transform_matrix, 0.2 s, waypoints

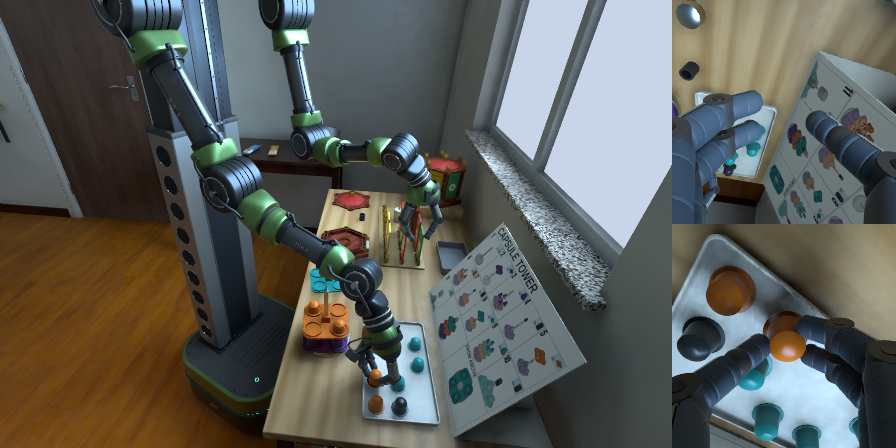R 649 -218 45, 0 0 -100, -94 33 0, 18, tips 0 -17 145, 12 17 147, -12 18 147. L 592 126 203, 13 -17 -98, 79 61 0, 30, tips 0 24 146, 12 -23 146, -12 -23 147. Base. Camera 809 -675 722, -44 73 -53, 85 53 3
right matrix: -0.331 -0.944 -0.001 0.649 -0.944 0.331 0.000 -0.218 0.000 0.001 -1.000 0.045; gripper: 0.018; thumb: 0.000 -0.017 0.145; index: 0.012 0.017 0.147; middle: -0.012 0.018 0.147
left matrix: -0.595 0.794 0.126 0.592 0.776 0.608 -0.167 0.126 -0.209 -0.001 -0.978 0.203; gripper: 0.030; thumb: 0.000 0.024 0.146; index: 0.012 -0.023 0.146; middle: -0.012 -0.023 0.147
base: 0.000 0.000 0.000

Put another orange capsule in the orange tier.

right matrix: -0.327 -0.945 -0.002 0.613 -0.945 0.327 0.000 -0.226 0.000 0.002 -1.000 0.078; gripper: 0.004; thumb: 0.000 -0.013 0.144; index: 0.012 0.014 0.146; middle: -0.012 0.014 0.145
